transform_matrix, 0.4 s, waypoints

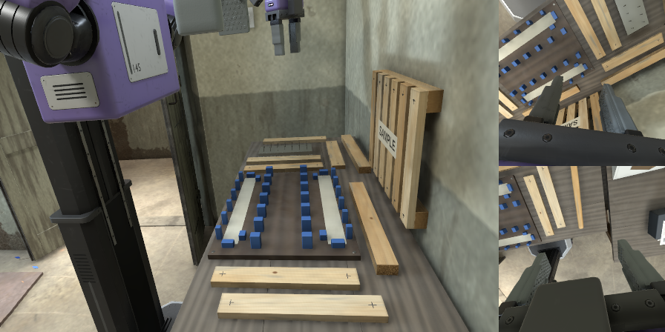R 413 -446 1212, 0 0 -100, 0 -100 0, 94. L 433 187 1164, 2 1 -100, 64 77 2, 50. Base. Camera 476 -708 1193, -18 91 -36, 98 16 -10
right matrix: 1.000 0.001 0.001 0.413 0.001 -1.000 0.002 -0.446 0.001 -0.002 -1.000 1.212; gripper: 0.094
left matrix: -0.768 0.640 0.016 0.433 0.640 0.768 0.007 0.187 -0.008 0.015 -1.000 1.164; gripper: 0.050
base: 0.000 0.000 0.000

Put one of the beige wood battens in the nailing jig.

right matrix: 1.000 0.001 0.000 0.413 0.001 -1.000 0.000 -0.444 0.000 0.000 -1.000 1.213
left matrix: -0.508 0.857 0.081 0.486 0.861 0.508 0.021 0.302 -0.023 0.081 -0.996 1.053; gripper: 0.046
base: 0.000 0.000 0.001
